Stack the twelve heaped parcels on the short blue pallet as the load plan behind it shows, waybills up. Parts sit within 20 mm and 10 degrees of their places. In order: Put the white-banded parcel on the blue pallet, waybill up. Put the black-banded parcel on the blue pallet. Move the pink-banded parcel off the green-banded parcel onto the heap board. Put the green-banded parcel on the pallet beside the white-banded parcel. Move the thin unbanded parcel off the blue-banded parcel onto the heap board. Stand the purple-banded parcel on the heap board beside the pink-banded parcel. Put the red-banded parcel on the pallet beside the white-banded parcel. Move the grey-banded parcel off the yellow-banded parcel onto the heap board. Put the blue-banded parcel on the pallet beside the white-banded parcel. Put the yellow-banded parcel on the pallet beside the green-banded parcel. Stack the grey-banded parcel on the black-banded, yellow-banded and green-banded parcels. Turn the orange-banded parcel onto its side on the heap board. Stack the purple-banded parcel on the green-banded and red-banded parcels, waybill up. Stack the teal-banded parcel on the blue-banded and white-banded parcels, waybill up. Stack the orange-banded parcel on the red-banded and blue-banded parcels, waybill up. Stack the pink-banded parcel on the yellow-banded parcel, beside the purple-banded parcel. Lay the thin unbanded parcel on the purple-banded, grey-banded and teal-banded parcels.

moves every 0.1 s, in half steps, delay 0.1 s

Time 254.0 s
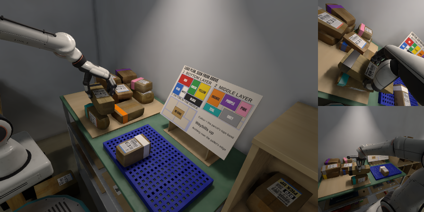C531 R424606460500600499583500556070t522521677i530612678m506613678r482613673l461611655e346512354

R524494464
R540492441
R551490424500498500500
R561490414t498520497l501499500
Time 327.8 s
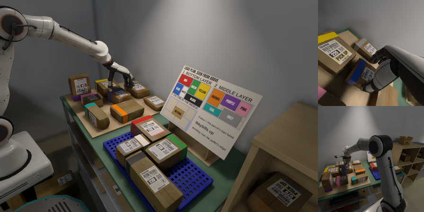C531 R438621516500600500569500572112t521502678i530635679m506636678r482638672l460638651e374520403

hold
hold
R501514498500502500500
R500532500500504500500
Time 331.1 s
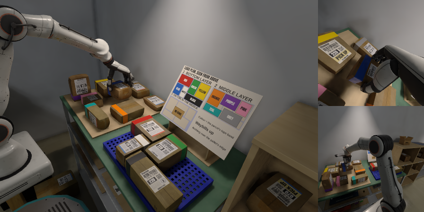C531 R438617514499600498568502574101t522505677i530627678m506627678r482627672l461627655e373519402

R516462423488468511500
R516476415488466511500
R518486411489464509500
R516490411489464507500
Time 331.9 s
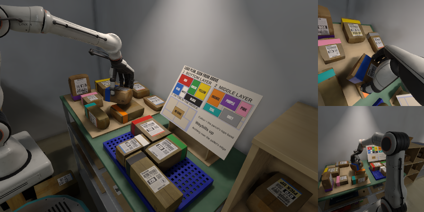C531 R445609477497598482521519596101t522505677i530627678m506627678r483627672l462627655e374515387

R516488404497462501500l499500500
R514490402497462501500
R515490400499462502500
R514490402501462503500
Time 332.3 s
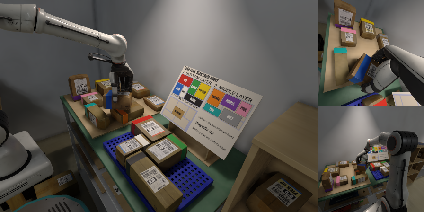C531 R449607457502598481493519598101t522505677i530627678m506627678r483627672l461626655e372513381

R516488402503462503500
R516490402505462506500
R516492402506464506500
R516494404508464507500
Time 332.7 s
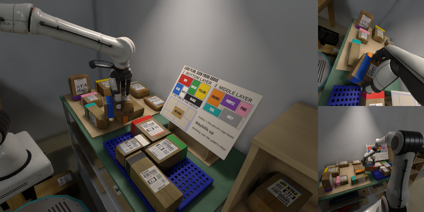C531 R453604437506599488465514593101t522505677i530627678m506627678r483627672l461626655e373513376

R515494406510464509500
R516498411510468509500
R516508423507472511500
R512516441503478509500
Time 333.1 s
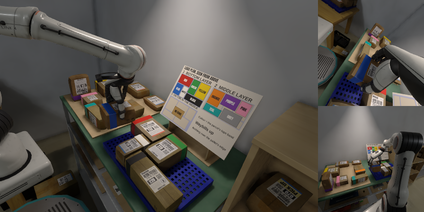C531 R456604418504600499442503581101t522504677i530627678m506627678r483627672l461626655e378514374

R506514468500488506500
R500504487
hold
hold
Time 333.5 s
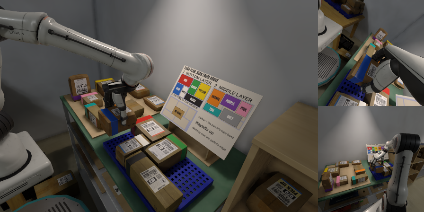C531 R457606412500600501436500576101t522504677i530627678m506627678r483627672l461626655e384516373

hold
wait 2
R497500501
Rt498520500m501495499r500497500l500502500
R498500499
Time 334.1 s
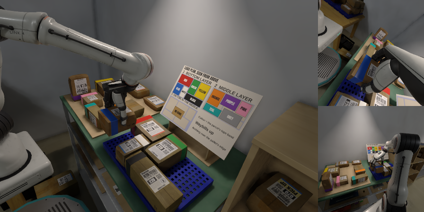C531 R457606412500600500436500577101t522504677i530627678m506627678r483627672l461626655e384516373

hold
Rm500495500l500497501
R498500499
R499516497499500502500
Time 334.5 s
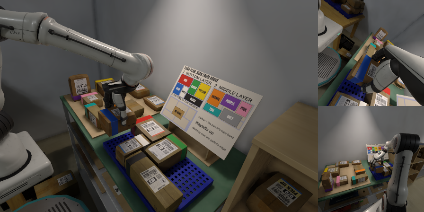C531 R457606412500600500436500577101t521505677i530626678m506627678r482627672l461627655e384516373

R501536496497498503500
R503560497497498503500
R502574501
R501574503
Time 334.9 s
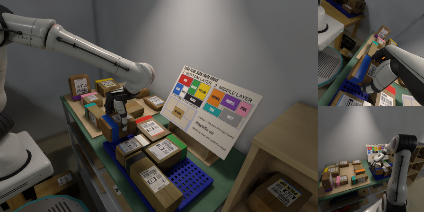C531 R457617412498600498435500576101t521504677i530626678m506627678r482627672l461627655e388517374

R501562503t500520500l500499500
R502542501
R500528500t500515500i500492500m500496499
R500510500t500505500i500497500m500499500r500499500
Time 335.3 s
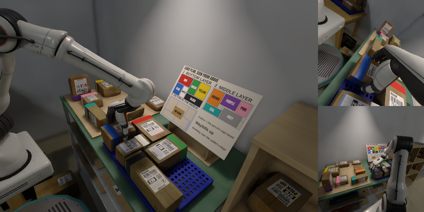C531 R458629412498600498435500576101t522504677i530626678m506627678r482627672l461627655e394520375

Rt499500500i500501500m500501500r500501500l501498501
Rt499499500i500501500m500502500r500502500
Rt499499500i500502500m500502500r500503500l500501500
Rt499499500i500502500m500503500r500503500l499503499
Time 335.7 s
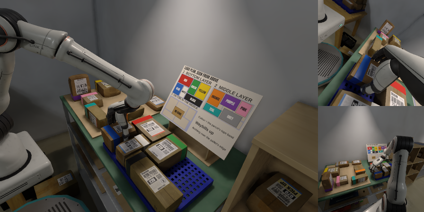C531 R458630412498600498435500576105t522501677i530628678m506629678r482628672l461627655e394520375

Rt499497500i500506500m500505500r500506500l499505498
Rt500496500l500506498
Rt500498500l500508497
Rl499506497
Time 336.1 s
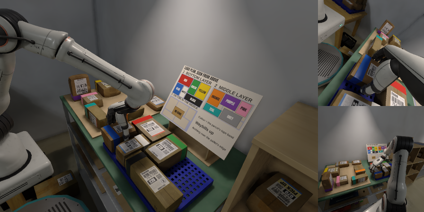C531 R458630412498600498435500576114t521498676i530634678m506634678r482634672l461632653e394520375

R498496499498500499500t500501500
R497486503492500493500
R497476510484500484500
R496472511479500481500
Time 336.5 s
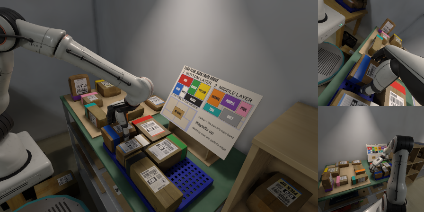C531 R459628413501600494435506576114t521498676i530634678m506634678r482635672l462631653e393519376

R498474508480500483500l499505498
R506482494488500490500
R515492480
R521498473
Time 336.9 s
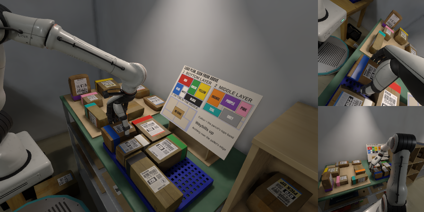C531 R460624412512598482437521574114t521498676i530635678m506634678r482635672l461633653e385516377

R518500476
R511500485
hold
hold
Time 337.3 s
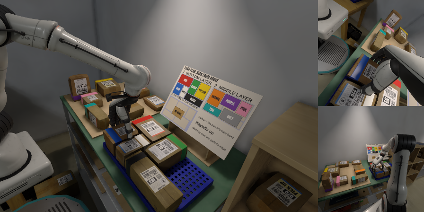C531 R463624408511598482437521574114t521498676i530635678m506634678r482635672l461634652e387517376

hold
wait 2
R497498501
hold
hold
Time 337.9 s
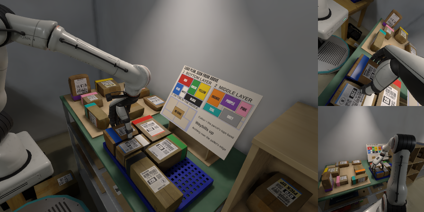C531 R463624408511598482437521574114t521498676i530635678m506634678r482635672l461634652e387517376

hold
R494492505
R491482510
R491464510
R493450510500502500500
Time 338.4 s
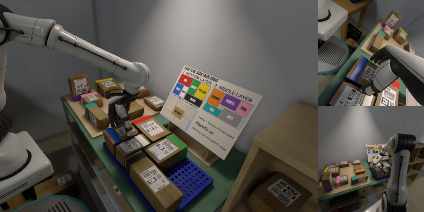C531 R462621410511598482437521574114t521498676i530635678m506634678r482635672l461634652e386517376

R489452528496510499500
R479468552495518496500t500498500i500502500m500502500r500503500l499504498
R470484581493526496500t500492500i500508500m500508500r500508500l499509496
R464496595491530495500t500487499i500511500m500513500r500510500l500509496
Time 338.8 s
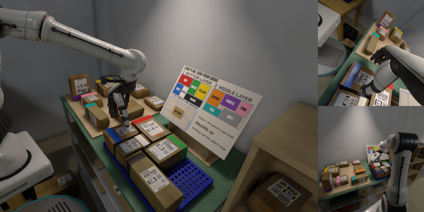C531 R459613418511597478444524579117t521497676i530636678m506635678r482637672l461634652e381515376

R462502601494530494500t500486497i500512498m500515499r500512499l500511495
R460504599495530494500i500508498r500510499
R460504601497532495500l499506497
R462504601499532497500l499505497
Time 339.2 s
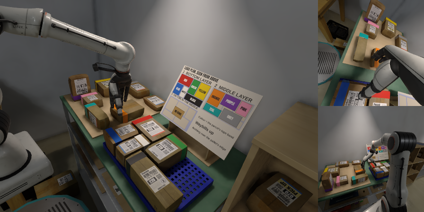C531 R451613439508595469466532588136t521482674i530651676m506651677r482651672l461644647e377514380

R465502598501532498500
R465504598501532498500
R464502595503530497500l500501499
R463502597505532497500
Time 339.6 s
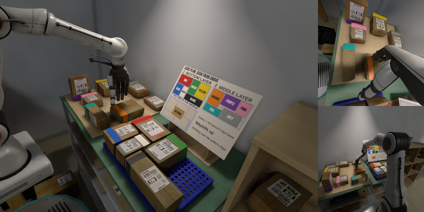C531 R443614461502594466488534593136t521481673i530651676m506652677r482652671l460649645e376515386

R462502599505532497500
R465504598505532497500
R465504596507532498500
R463502597509532499500
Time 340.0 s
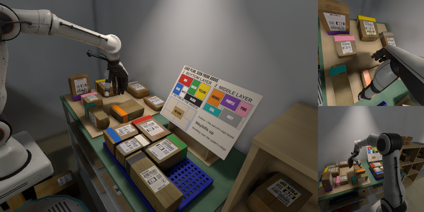C531 R435615482495595468512533594136t521481673i530651676m506652677r482652671l460649644e376517393

R464502595509532497500
R464502594510532495500
R464502595512532495500
R462502595513532493500
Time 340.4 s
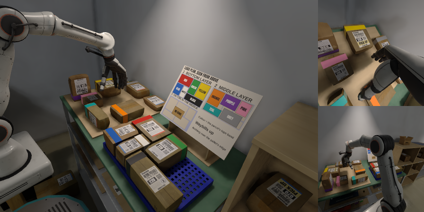C531 R427615504490596475535527590136t521481673i530651676m506652677r482652671l460650644e375519401

R462504595513532492500
R462506595513532492500
R462508593514532490500
R462510595514532488500
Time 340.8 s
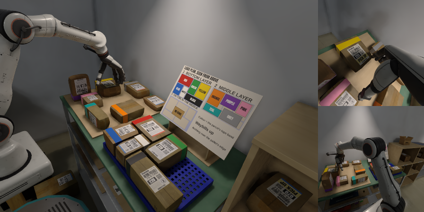C531 R418617525489598485557518580136t521481673i530651676m506652677r482652671l460650644e373523410

R461510597515532486500
R463512591515530486500
R467516578512524487500
R476518557510518488500
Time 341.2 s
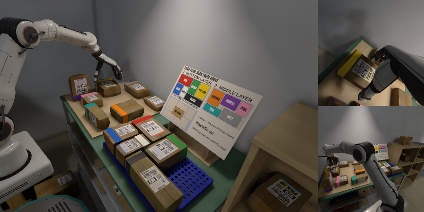C531 R410619546496600496575505566136t521481673i530651676m506652677r482652671l460650644e369530422

R489510528506510494500
R496502507
hold
hold
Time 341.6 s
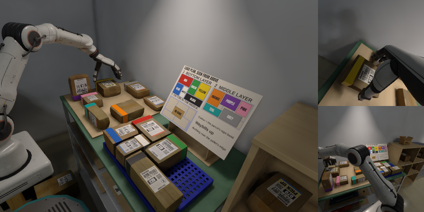C531 R408621552500600500579500561136t521481673i530651676m506652677r482652671l460650644e366535428

hold
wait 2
R504498495
hold
hold
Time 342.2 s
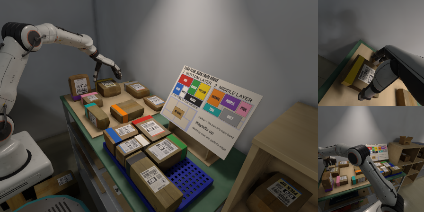C531 R408621552500600500579500561136t521481673i530651676m506652677r482652671l460650644e366535428

hold
R501522496
R503546497
R503552497
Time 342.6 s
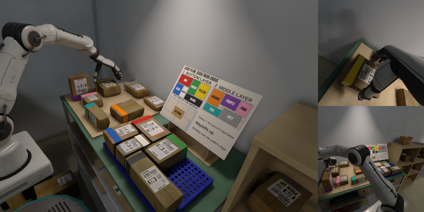C531 R409625552500600500579500561136t521481673i530651676m506652677r482652671l460650644e367535428

R501538496
R501516498
hold
hold
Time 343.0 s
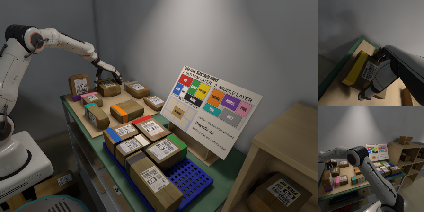C531 R409632552500600500579500561136t521481673i530651676m506652677r482652671l460650644e367537430

R499498496t500503502i499495502m500497501r500497501l500498502
Rt500508503i499490502m500491501r500492501l500494504
Rt500512503i500487502m500488501r500488501l500491505
Rt500501500i500501499m500489500r500489500l500492504
Rt500504501i500501500m500501500r500497500l500497502
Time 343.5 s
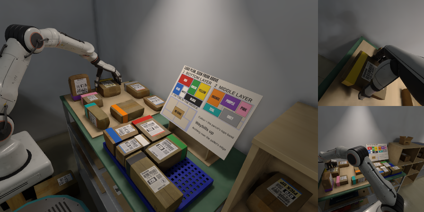C531 R409632552500600500579500561136t521484675i530644678m506643678r482644672l461644648e367537430

Rt500512503i500497501m500501500
Rt500523505i500488504m500498501
Rt501525505i500488504m500495501r500497501
R501496498t501527505i499485503m500490500r500494501l500499501
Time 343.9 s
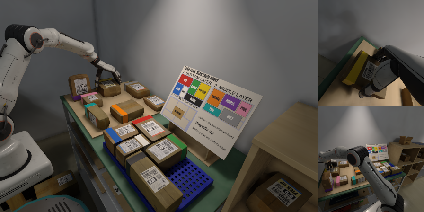C531 R409632552500600500579500561133t521488676i530645678m506642678r482642672l460641649e367537430

R501484498i499480503l500496502
R501470498i499483502m500490500
R501456498i500486502
R501454498t499526504i500488502
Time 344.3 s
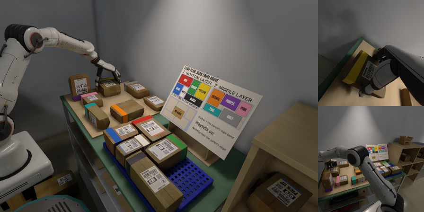C531 R409629552500600500579501561129t522490677i529640678m506640678r482640673l461637651e367536430

R501470498
hold
hold
hold
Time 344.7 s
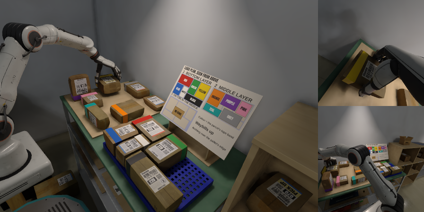C531 R409624552500600500579500561128t522490677i529641678m506640678r482640673l461637651e367535428

R514484475500504500500
R530476453500510500500t498525504
R546466433501514498500
R552464420500518500500
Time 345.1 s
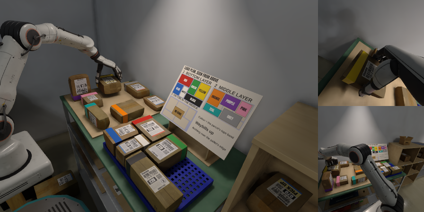C531 R412622547500600500581500558128t522490677i529641678m506640678r482640673l461637651e367532425

R559460412498520499500
R557460411498520499500
R557462413498520499500
R557464413498520499500
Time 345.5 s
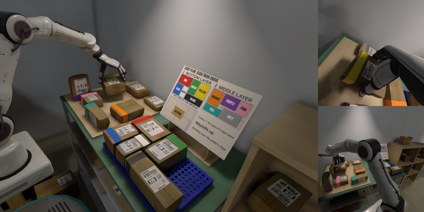C531 R424615530500600500588500547129t521490677i529641678m506640678r482640673l461637651e368524413

R559468414498518499500t498525504
R560472410498520499500
R560476410496520501500
R561480408496520499500
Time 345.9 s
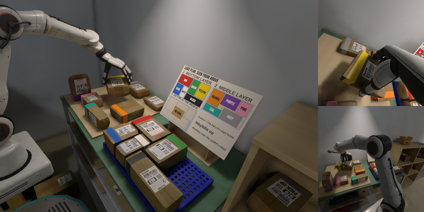C531 R436609512500600501594500533129t521490677i529640678m506640678r482640673l461637651e369519402

R560482410498520499500
R560482410498520499500
R560480410498520499500
R561482408496522499500
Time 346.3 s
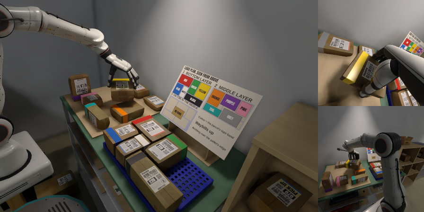C531 R449605493500600500598500519129t521490677i529640678m506640678r482640673l461637651e369515393

R559482412496520499500
R559482412498520499500
R557482411498520499500
R560482410498520499500
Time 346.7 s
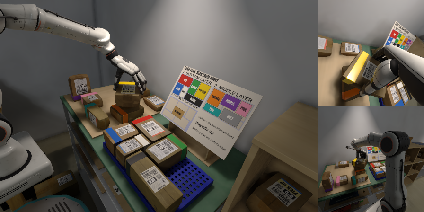C531 R463602473500600499600500504129t521490677i529640678m506640678r482640673l461637651e369514387

R560482410498522499500t498524504i501487502r501495501
R557482411498520499500
R559482412497520497500
R559486412497520497500
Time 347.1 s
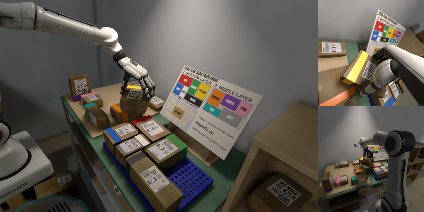C531 R476599454499600499599501489129t520490677i530640678m506640678r483640673l461637651e370513383

R559492412498522499500
R559496412498520499500
R560498410498520499500
R559500412498520499500
